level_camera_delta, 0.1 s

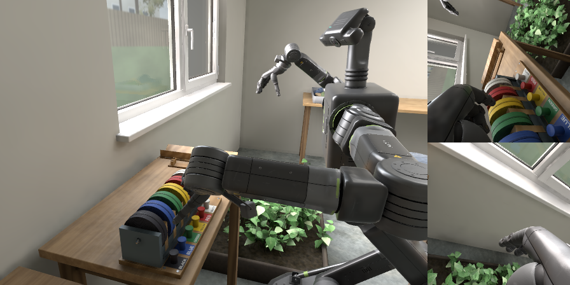R 279 228 1436, 0 100 0, -75 0 66, 96, tips 15 -12 123, 21 106 124, 4 106 125, -13 107 122, -28 104 102. L -54 358 587, -49 82 30, -36 12 -92, 72, tips 15 13 123, 15 -106 124, 6 -43 74, -10 -41 66, -22 -39 60. Base. Camera 534, 0 33 94, 100 -1 0

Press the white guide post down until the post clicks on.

R500500500500500500500 L486490443499500500499t500500500i501500500m500500500r500500499l500500500 B500500500
